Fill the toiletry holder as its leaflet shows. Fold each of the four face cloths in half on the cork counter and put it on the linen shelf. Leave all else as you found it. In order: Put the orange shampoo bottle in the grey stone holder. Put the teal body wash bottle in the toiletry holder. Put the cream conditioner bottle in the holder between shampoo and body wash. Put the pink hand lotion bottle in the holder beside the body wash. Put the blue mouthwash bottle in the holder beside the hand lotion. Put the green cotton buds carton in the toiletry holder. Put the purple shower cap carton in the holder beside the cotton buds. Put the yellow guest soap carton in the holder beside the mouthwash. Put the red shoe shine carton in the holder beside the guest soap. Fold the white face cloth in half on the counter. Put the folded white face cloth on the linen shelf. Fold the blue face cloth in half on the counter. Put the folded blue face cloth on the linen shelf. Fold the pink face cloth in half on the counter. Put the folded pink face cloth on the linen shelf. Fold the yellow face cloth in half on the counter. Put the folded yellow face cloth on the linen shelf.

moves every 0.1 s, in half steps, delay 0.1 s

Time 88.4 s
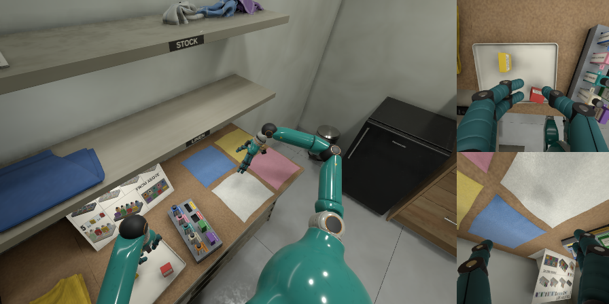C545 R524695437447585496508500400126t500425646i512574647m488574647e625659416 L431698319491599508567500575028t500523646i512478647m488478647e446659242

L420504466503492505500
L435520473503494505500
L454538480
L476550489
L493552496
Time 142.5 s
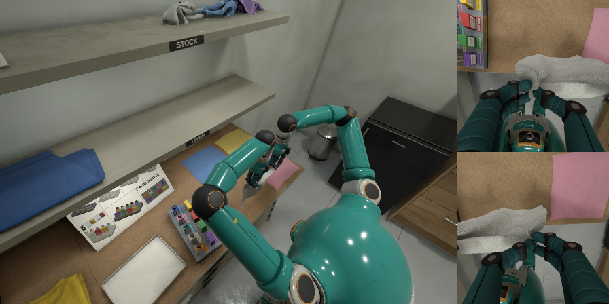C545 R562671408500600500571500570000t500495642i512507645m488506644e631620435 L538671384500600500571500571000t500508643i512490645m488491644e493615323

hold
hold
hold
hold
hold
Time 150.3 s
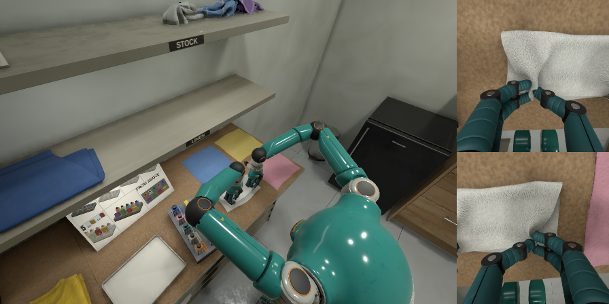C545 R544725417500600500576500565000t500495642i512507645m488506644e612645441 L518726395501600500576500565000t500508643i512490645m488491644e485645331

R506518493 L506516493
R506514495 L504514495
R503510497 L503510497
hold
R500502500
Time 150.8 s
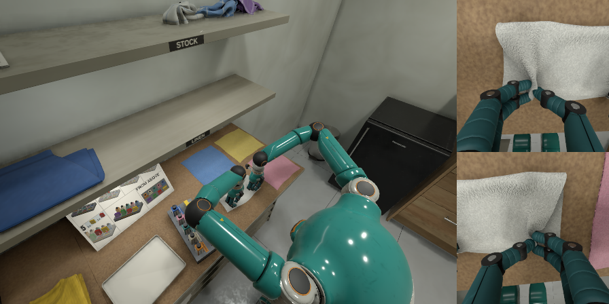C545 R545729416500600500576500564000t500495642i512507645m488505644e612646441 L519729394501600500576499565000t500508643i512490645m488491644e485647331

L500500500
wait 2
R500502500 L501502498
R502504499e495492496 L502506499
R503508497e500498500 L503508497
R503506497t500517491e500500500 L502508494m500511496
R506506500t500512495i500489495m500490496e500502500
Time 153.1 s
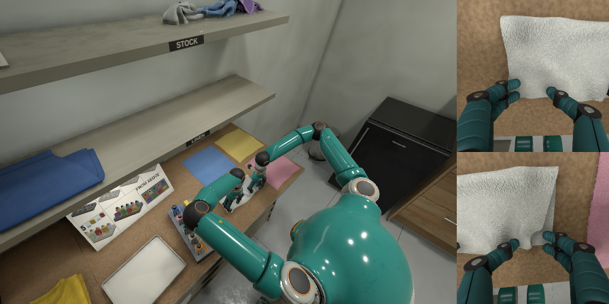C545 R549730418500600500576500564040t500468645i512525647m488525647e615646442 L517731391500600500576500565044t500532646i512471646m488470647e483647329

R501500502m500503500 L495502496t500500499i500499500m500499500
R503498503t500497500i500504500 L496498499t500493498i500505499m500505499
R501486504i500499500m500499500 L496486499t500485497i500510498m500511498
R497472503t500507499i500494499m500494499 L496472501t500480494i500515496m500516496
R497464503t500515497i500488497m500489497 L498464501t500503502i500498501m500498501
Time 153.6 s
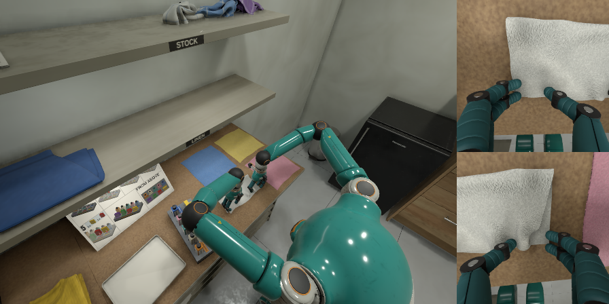C545 R549727419500600500576500564043t500466645i512526647m488526647e616644442 L516728391500600500576500565024t500519642i512479644m488479645e482646328

R497464503t500502500i500502500m500502500 L499464502t500510503
R499472504t500499501 L499472504e503480497
R499480502 L498480501
R499490502 L498488501
hold
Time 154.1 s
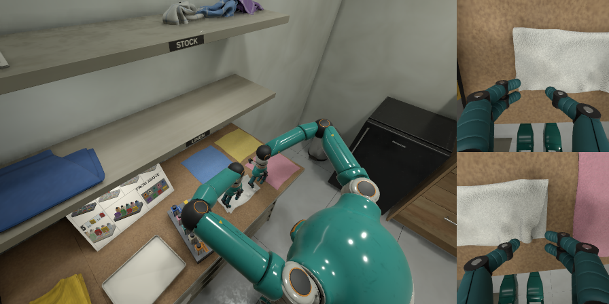C545 R549720419500600500576500564040t500470645i512528647m488528647e617641441 L516721391500600500576500565039t500529645i512473646m488472647e483641327

hold
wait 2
R491500510 L491502508
R479500521 L482502520
R470502533501498498500 L474502532500498500500
R461504541501496498500 L467502541
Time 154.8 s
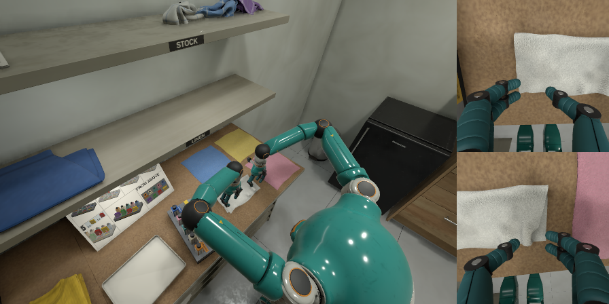C545 R546721422500600500576500565041t500470645i512528647m488528647e615643441 L513721394500600500576500565040t500529645i512472646m488472647e484643329

R458504546 L462504543500498500500
R460504545502498501500e471506492 L462506543
R469512535 L472512533499498502500
R479520523 L481518522
R488522513 L488520513
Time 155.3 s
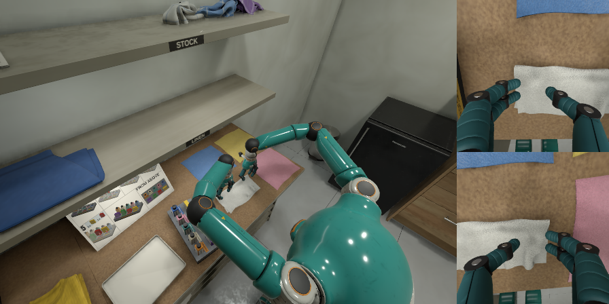C545 R536723433501600500575499566041t500470645i512528647m488528647e607646439 L504723404499600499575501566040t500529645i512472646m488472647e487647334

R491514508 L493516508
hold
hold
hold
hold
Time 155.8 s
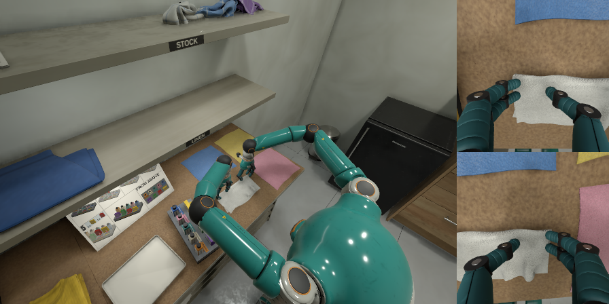C545 R534725434500600501575499566041t500470645i512528647m488528647e606647439 L503726406499600499575501566040t500529645i512472646m488472647e487649335

R500504500 L498504499
R501508498 L500508500
R501514496 L500514500
R502516494 L500514500
R502516494 L500516500
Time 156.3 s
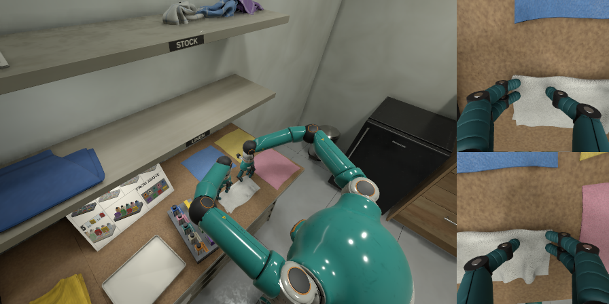C545 R535728434500600501575499566041t500470645i512528647m488528647e606649439 L503728406499600500575501566040t500529645i512472646m488472647e487650335

R501514496 L502514501
R501512498 L502512501
R502510501 L500510500
R501508502 L500508500
R502508501 L500508500
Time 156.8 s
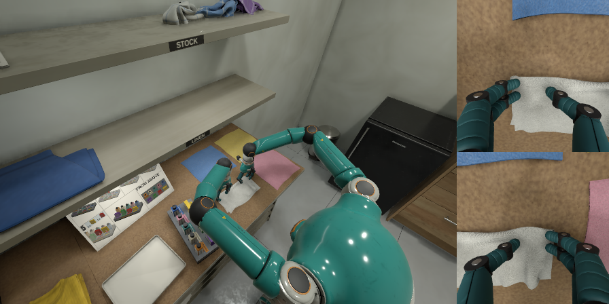C545 R535730433500600501575499566040t500470645i512528646m488528647e606650439 L503731406499600500575501566040t500529645i512472646m488472647e487652336

hold
Lm500499500
Rt500500501
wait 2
R500508500t500504499i500497500m500497499 Lt500497500i500502500m500502500
Rt500506498i500495499m500494499 L501506502t500494499i500504499m500505499
R500508500
R500508500t500505499 L503506503i500505499
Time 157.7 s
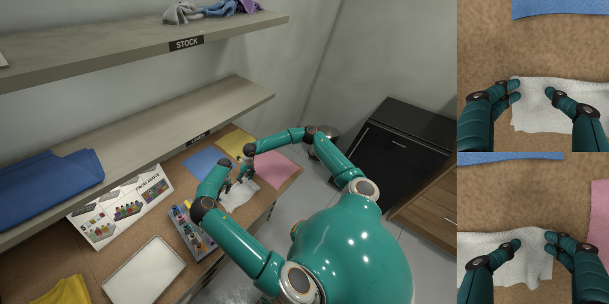C545 R534730433500600501575500566034t500473644i512525646m488524646e606650439 L503731406499600500575501566035t500526645i512473646m488475646e487652336

R498506499i500497500 L503506503t500496499i500505500m500504500
Rt500504500i500497500m500498500 Lt500496499
R500506500t500504500i500497500m500498500 L501506502i500504500
R500506500i500496500m500497500 L503506503501500498500t500497500i500504500m500503500
R498506499t500504500 Lt500497500i500504500
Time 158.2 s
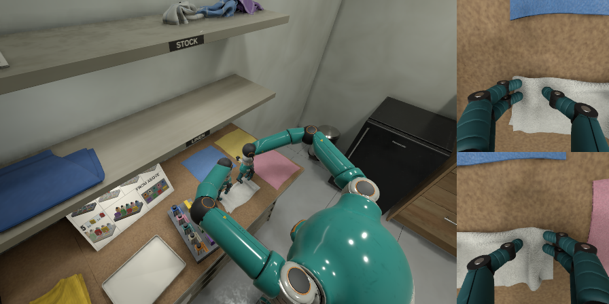C545 R534730432500600501575500566030t500476645i512524646m488522646e605650439 L504731406499600500575501567029t500522644i512475646m488477646e488652336

Ri500496500m500497500 L503506503i500505500m500504500
R498506499t500504499 L505506504t500497500
Rt500504499i500496499m500497499 Li500505499m500504499
R498508499t500504499i500496499 L505506504t500497499i500505499m500504499
Li500505499m500504499
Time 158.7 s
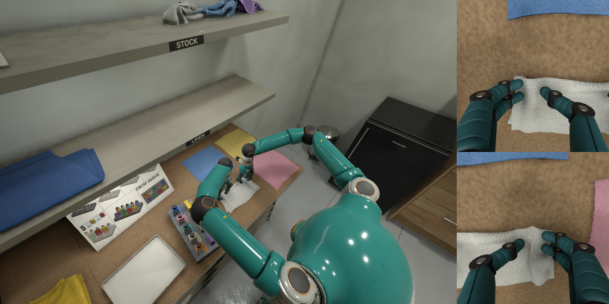C545 R533730432500600501575499566025t500479644i512522646m488520645e604650439 L504731407499600500575501567024t500519644i512478646m488479646e488652337

R499506498m500498500 L503506503t500498500
Ri500497500 L503506503
R498506499i500497500m500498500 L503506503i500503500
R498506499t500502500 L505506504t500499500i500504500m500503500
R499506498i500497500m500498500 Lt500499500
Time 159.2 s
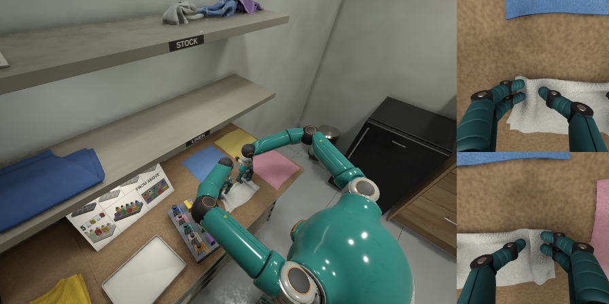C545 R533730432500600501575499566022t500480644i512520646m488519645e604650439 L505731407499600500575501567020t500517644i512479645m488481645e488652337

R497506497t500502500 L505506504i500504500m500503500
Rt500502500i500497500m500498500 Lt500499500i500504500m500503500
R497506497t500502500i500496500m500498500 L505506504i500504500m500504500
Rt500502500m500497500 L505506504t500499500
R497508497 L505506506t500499500i500504499m500504499
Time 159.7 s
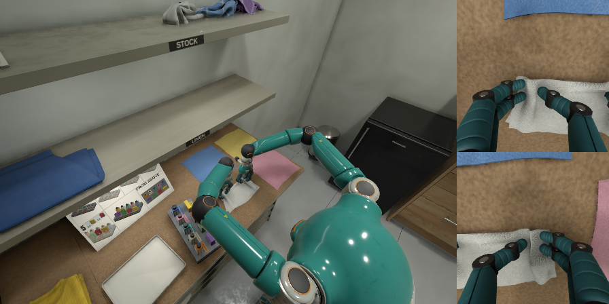C545 R532730431500600501575499566017t500483644i512518646m488517645e603650438 L505731408499600500575501567017t500516644i512481646m488482646e489652338

Rt500502500i500497500m500498500 Li500504499
R499506498i500497500m500498500 L505506504t500499500
Lt500499500i500504500
Rt500502500i500497500m500498500
R500506500
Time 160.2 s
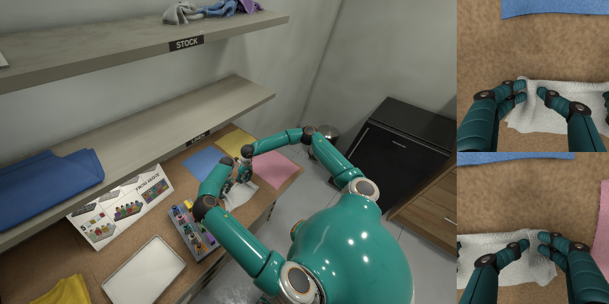C545 R532730431500600501575499566011t500486644i512514645m488514645e603650438 L506731408499600500575501567015t500515644i512482646m488483646e489652338

Ri500498500m500498500 Lt500499500m500503500
Rt500502500i500498500
Rm500498500
Ri500498500m500498500 Li500504499m500504499
Rt500507498i500494499m500494499 Lt500494498i500508498m500507498
R500506500t500513494i500489496m500489496 L503506503t500487495i500513496m500512496
R498506499t500517492i500486495m500486495 Lt500484492i500516494m500515494
Rm500486495 L505504504t500486493m500513495
R497504497t500514493i500487495m500487495 Lt500487494i500513496m500511496
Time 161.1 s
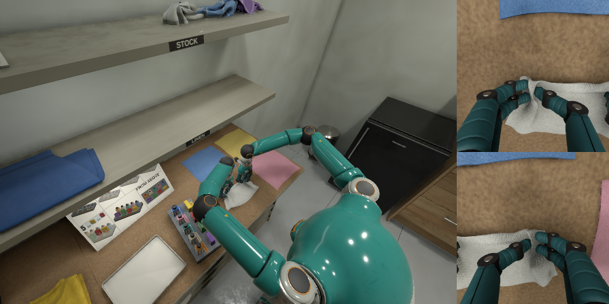C545 R532730431500600501575499566003t500490643i512511645m488511645e603650438 L506731409499600500575501567003t500509642i512488644m488490644e489652339

Rt500514493 L501502502
hold
R499502498 L502500501t500487494i500512496m500511496
hold
Lt500486493
Rm500486494 Li500512495m500512495
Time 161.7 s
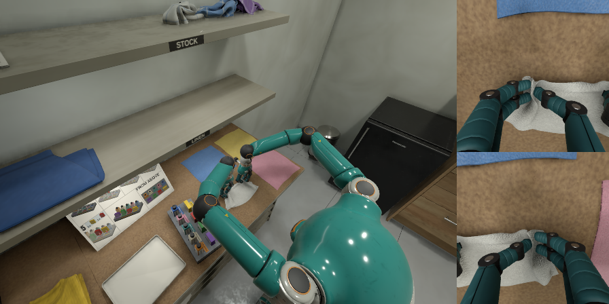C545 R531730430500600501575499566002t500491643i512510645m488511645e602650438 L507731409499600500575501566001t500509643i512490645m488491645e489652339

Rt500514493
hold
R499500498 L500498500
R501494498 L500494500
R501486498498498499500 L501486498500498500500
R500478500 L503478497i500512495
R500474500 L504474495
R501474498499498502500t500515493 L504474495
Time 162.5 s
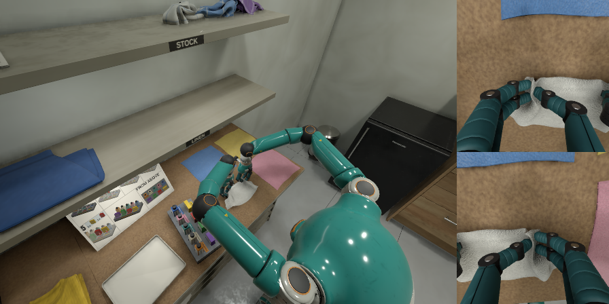C545 R531726430501600500574500567002t500491643i512510645m488510645e603648438 L507727408499600500574501567001t500509643i512490645m488491645e489650338

R503472497 L506472495501498498500t500485493
R504468495501498502500i500487495 L506470493502498501500
R504462493505500504500 L505462489505500504500e494466484
R508452488508500507500e519462499 L506452485508500507500i500513495m500512495
R509446484510500509500e521456498 L509446484510500509500
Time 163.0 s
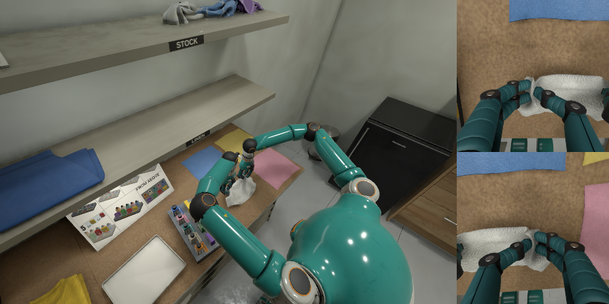C545 R533716428497600503574500568002t500491643i512510645m488510645e607642438 L509717406497600504574500568001t500508643i512490645m488491645e487642334

R509442484510500509500 L509444484509500511500m500513495
R509446484510500509500 L509446484510500509500t500485492
R509448484510500509500 L509446482510500509500i500514494
R509444484510500509500 L509444482510500509500t500484492
R511444484510500509500 L509444482510500509500m500513494
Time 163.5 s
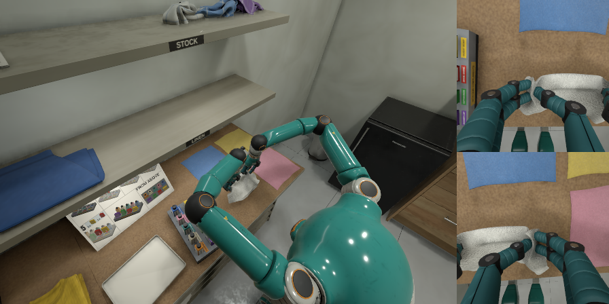C545 R535701424488598513574500568002t500491643i512510645m488510645e613632437 L511702401488598514574500568001t500509643i512490645m488492645e487631326

R508450486508500509500 L506450485508500509500
R505460489507500506500 L505460489506500508500
R504476493505500504500 L504476493505500506500
L501490496
R500498500
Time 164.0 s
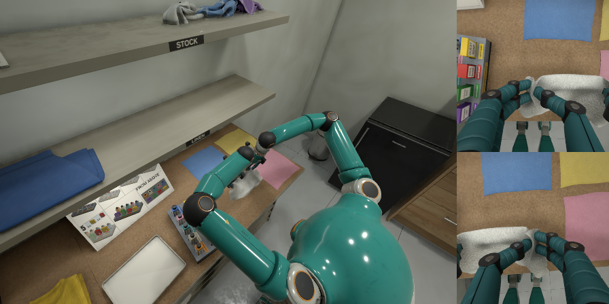C545 R536692421482597519574500568002t500491643i512510645m488510645e617628436 L512692399482596519574500568001t500508643i512490646m488492645e487625322

hold
hold
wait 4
R499484498503500503500 L501484498503498503500
R497464497507498506500e509476490 L499464496507498506500
R495442494510498509500 L496440493510498509500e507466475
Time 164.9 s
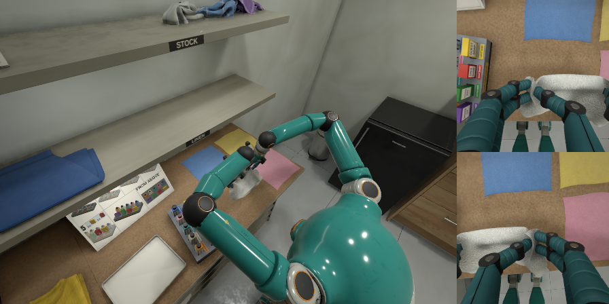C545 R536689421481596520574500568002t500491643i512510645m488510645e617625436 L512690399481596521573500568001t500508643i512490646m488492645e487623321

R494428492512498510500 L495428490511498512500
R492418491513498512500 L495418490513498512500
R492420493513498512500 L495422490511498512500
R492420493513498512500 L493422490511498512500
R492420493513498512500 L494422492513498512500
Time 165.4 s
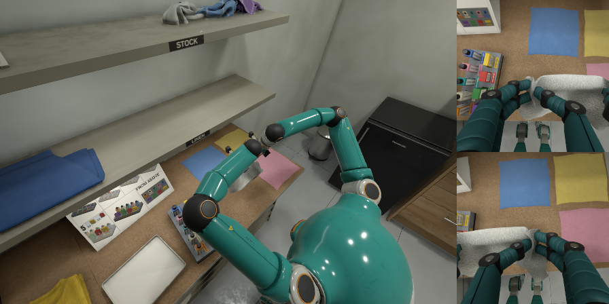C545 R534669420471591530572500569002t500491643i512510645m488510645e620617431 L511670396471591530572500569001t500508643i512490646m488492645e489614313

R492420493513498512500e510468480 L494422492513498514500e514466473
R492422493513498512500e510468480 L495420490513498514500e516466473
R492422493513498512500e507470481 L494420492513498512500e511476476
R489420495513498514500e506474481 L492422491513498512500e503490484
R489422495513498514500e503480484 L490422493513498514500e502492486
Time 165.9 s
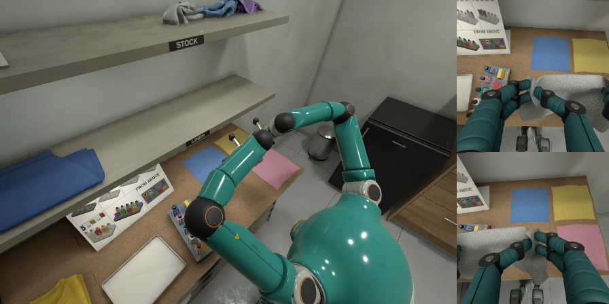C545 R532647418460582540571500571002t500491643i512509645m488510645e622609426 L509648394460582541571500571001t500508643i512490646m488492645e492607307

R489422495515500513500e493490490 L489422495513498514500e503492488
R489420495515500513500 L489422495513500514500e503494490
R489422495513500512500e489490488 L489422495513500514500e503490488
R489420495515500515500e486492490 L489422495515500515500
R489424495515500515500 L489422495515500515500
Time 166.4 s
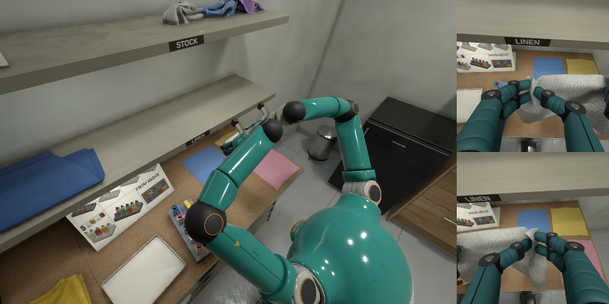C545 R528625417450571550570500571002t500491643i512509645m488510645e620606423 L506626393450571550570500571000t500508643i512490646m488492645e494604304

R489422495515500515500 L489424495513500514500
R489422495513500514500 L489424495513500512500
R491438495512500510500 L491438495512500510500e502498501
R494458498508500507500e485498494 L493456496508500509500
R496478501e487506502 L496478501
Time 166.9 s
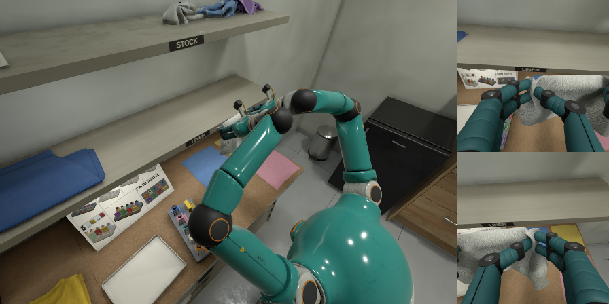C545 R526606415443559557570500571002t500491643i512509645m488510645e617602419 L503607391443559557571500571000t500508643i512490646m488492645e495602302

R498494501501500502500
hold
hold
hold
B503501500
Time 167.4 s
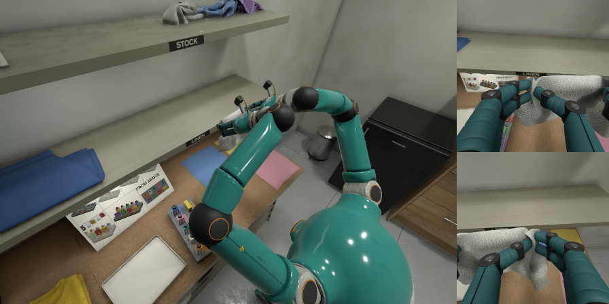C545 R525604415442557558570500571002t500491643i512509645m488510645e617602419 L503605391442557558571500571000t500508643i512490646m488492645e496602302

B513504500
B528508500
B542511500
B551514500
R494504507 L493504504 B554515500
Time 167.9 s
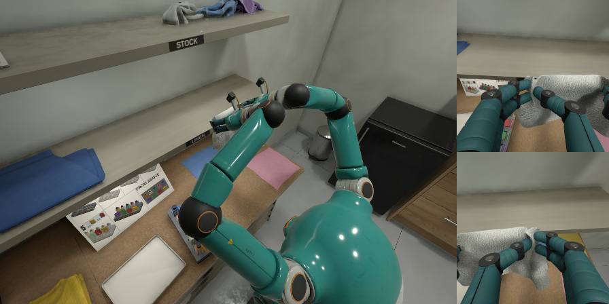C545 R514604422442557558570500571002t500491643i512509645m488510645e602602428 L491605399442557558570500571000t500508643i512490646m488492645e481602311

B551514500
B542511501
B530508501
B514504500
hold
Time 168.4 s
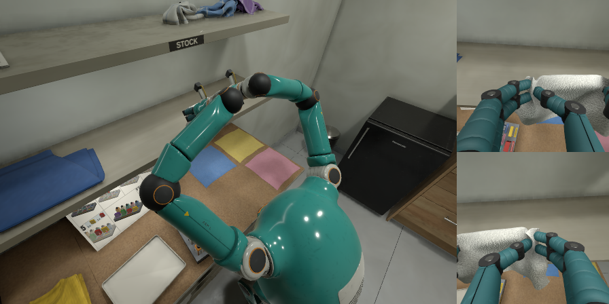C545 R492605436442558557570500571002t500491643i512509645m488510645e584602439 L469606412442558557570500571000t500508643i512490646m488492645e463602322

hold
L505496497502500501500
L497502503
hold
hold
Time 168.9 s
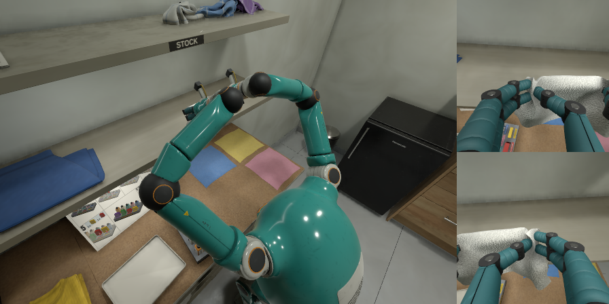C545 R494605435442557558570500571002t500491643i512509645m488510645e585602439 L471605411442557558570500571000t500508643i512490646m488492645e464602321

hold
hold
hold
hold
hold
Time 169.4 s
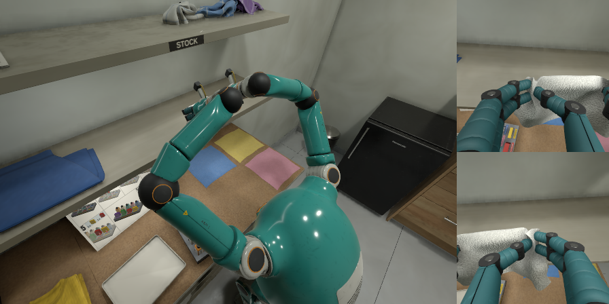C545 R494604435442557558570500571002t500491643i512509645m488510645e585602439 L471605411442557558570500571000t500508643i512490646m488492645e464602321

hold
hold
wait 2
R493504510 L491504510
R483510522 L481510522
R471516535 L470516537
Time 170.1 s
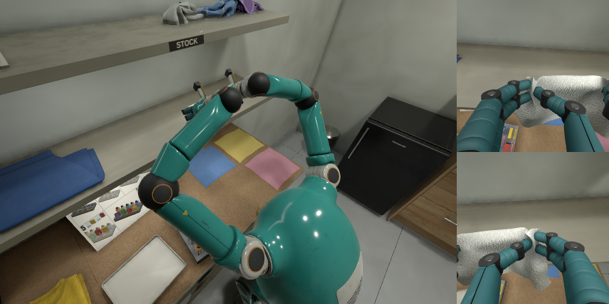C545 R493605436442557558570500571002t500491643i512509645m488510645e584603439 L470606412442557558570500571000t500508643i512490646m488492645e463603322

R462520543502500501500 L462518545
R459522547 L459522548501500502500
R459522547 L459522548
R461522547501500502500 L459522548
R463522548 L459522548
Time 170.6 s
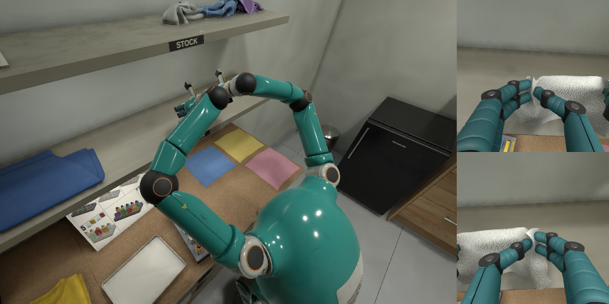C545 R482610448442557558571500571002t500491643i512509645m488510645e579608442 L459611425441556558570500571000t500508643i512490646m488492645e462607329

R466522544 L462520543
R468520539502500501500 L468520539501500502500
R469518535503500503500 L469518537503500503500
R470520537 L470520537
R470520537 L470520537
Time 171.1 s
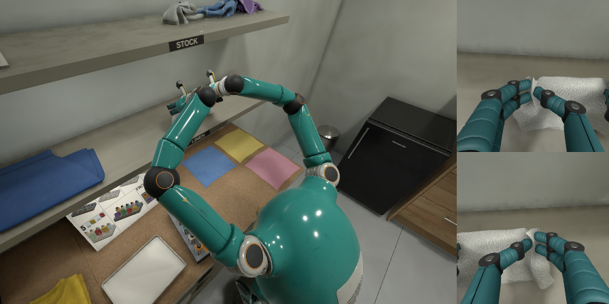C545 R473616459441555559571500571002t500491643i512509645m488510645e574613444 L450617436441555559570500571000t500508643i512490646m488492645e461612336

R470522537502500501500 L471522535501500502500
R471520535503500503500 L469520535503500503500e501510517
R471520535 L469520535
R472518533 L472518533
R472518533 L472518533
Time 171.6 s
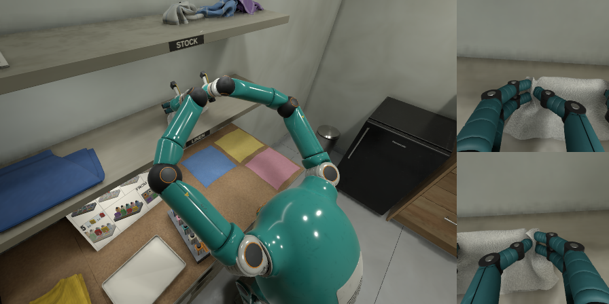C545 R465621469440553560571500571002t500491643i512509645m488510645e569618444 L442622446440554559570500571000t500508643i512490646m488492645e462615342

R473514530 L472514531502500501500
R475514528 L475514528
R475514528 L476512526
R475514528 L475514528
R473512528 L475514528
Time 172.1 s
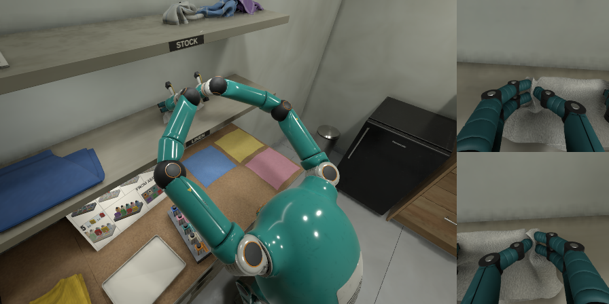C545 R458625478440554560571500571002t500491643i512509645m488510645e562622442 L434626454440553560570500571000t500508643i512490646m488492645e464619349

R475512528502500501500 L473514528
R475512528 L473512528
R476512526 L476512526
R479510521 L481510522
R485506515 L485508516
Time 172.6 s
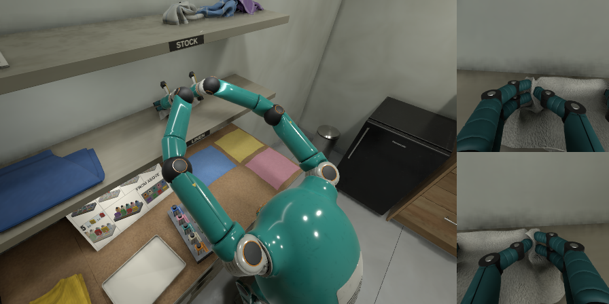C545 R451629485440553560571500571002t500491643i512509645m488510645e554625438 L428629461440553560570500571000t500508643i512490646m488492645e467623356

R493502508 L491504508
hold
hold
hold
R500504500 L498504501
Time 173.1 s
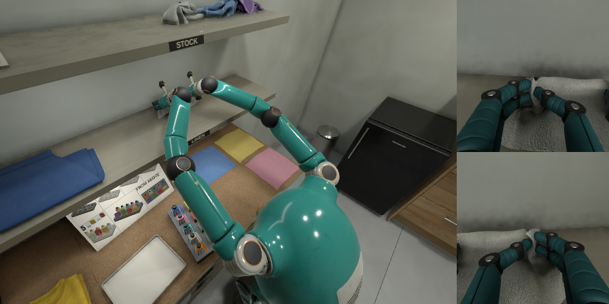C545 R450629486440553560571500571002t500491643i512509645m488510645e553626437 L426630463440553560570500571000t500508643i512490646m488492645e468624357

R499506502 L498506501
R498508501 L499508502
R498510501 L499512502
R498512501 L498512501
L498512501
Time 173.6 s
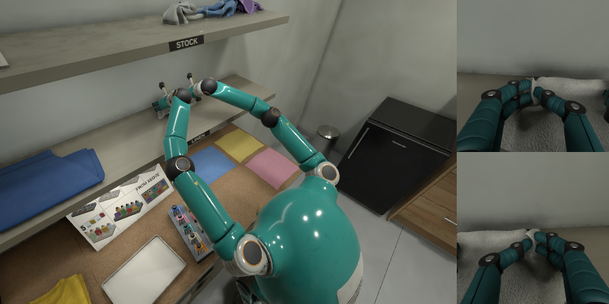C545 R449631487440553560571500571002t500491643i512509645m488510645e553627438 L426631463440553560570500571000t500508643i512490646m488492645e467624357

R499506502i500487494
hold
L499510504
hold
hold
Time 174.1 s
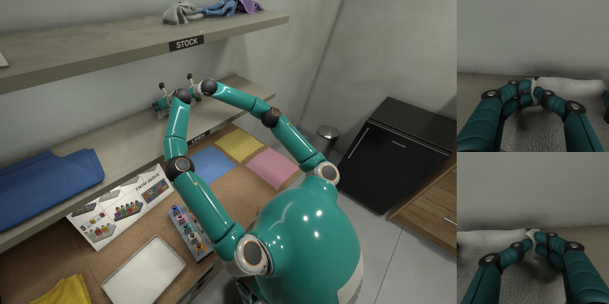C545 R449631486440553560571500571002t500491643i512509645m488510645e553627438 L426631463440552560570500571000t500508643i512490646m488492645e467625357

R499504504 L498510501
Ri500488495m500487495 Lt500486493i500513494m500511496
R501504504t500513494i500489495m500489496 L496510501t500490495i500510495m500508497
R502504507t500512494i500490495 L494510500t500491496i500509496m500506498
R504504507t500509496i500493497m500493497 L494510498t500494498i500506498m500504499
R504504507t500499500i500501500m500501500 L492508498t500502501i500499500m500497501
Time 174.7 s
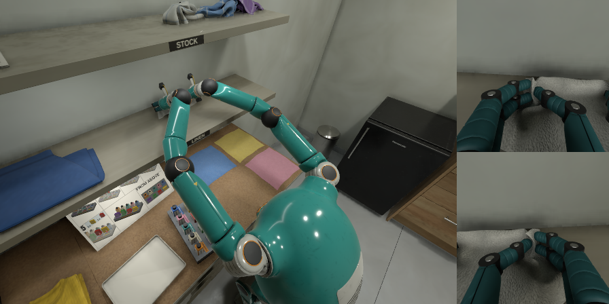C545 R450631487440553560570500571002t500490643i512509645m488509645e554627439 L426632463440553560571500571001t500509644i512490646m488493645e467625357

R502504509t500494502i500506501m500506501 L492508498t500507502i500495501m500492502
R502504509t500492502i500508501m500509502 L492508498t500507501i500495500m500491502
R502504507t500492502i500508501m500511502 L493506496t500509501i500493501m500487503
R502504507m500511502 L493506496t500505500i500496500m500487503
R502504507t500496500i500504500m500512502 L492508498t500504500i500495500m500484503
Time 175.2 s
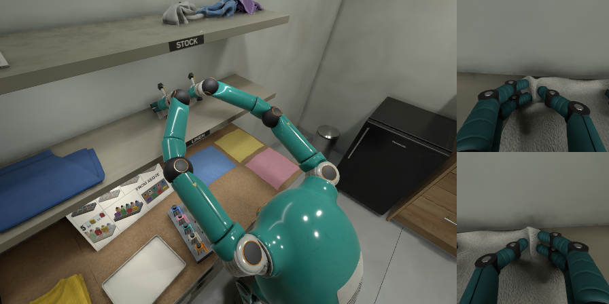C545 R451631488440553560571500571018t500481646i512517647m488515646e554627439 L425632462440553560571500571016t500518646i512484647m488488645e466625356

R502504507t500497500i500503500m500512502 L492508498t500503500m500485502
R503504505t500497500i500503500m500511502 L492508498t500503500i500496500m500484502
R503506505t500496500i500504500m500511501 L492508498t500504500i500496500m500485501
R502506507m500509501 L492508498t500504500i500496500m500486501
R502506509t500496500i500504500m500509500 L492508498t500504500i500495500m500487501
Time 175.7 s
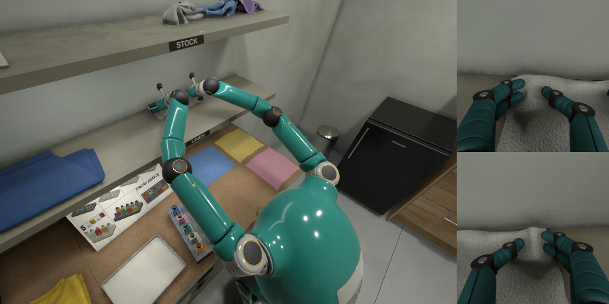C545 R452631489440553560571500571031t500476646i512522647m488526647e555627440 L424632461440552560571500571030t500524646i512478647m488474646e465625355

Rt500497500i500504500m500508500 L492508498t500503500i500496500
R502504507t500496500i500504500m500508500 L492508498t500504500i500495500m500490501
R502502507i500503500 L492506498i500497500m500492501
R503496505 L494500498m500494501
R503484503m500503501 L497488497m500496501
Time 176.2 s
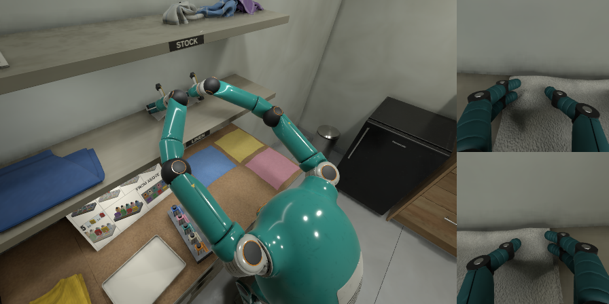C545 R452631490440553560571499571042t500471646i512527647m488533646e556627440 L423631460440553560571500571042t500529646i512472647m488467646e465625355

R504470499m500499501 L502474494m500498501
R509464492m500494500 L509464490m500502501
R517464484 L515464484m500507500
R534466470496500499500 L530466469499500498500m500507499
R549468454495500496500m500497500 L549466454495500496500m500506499
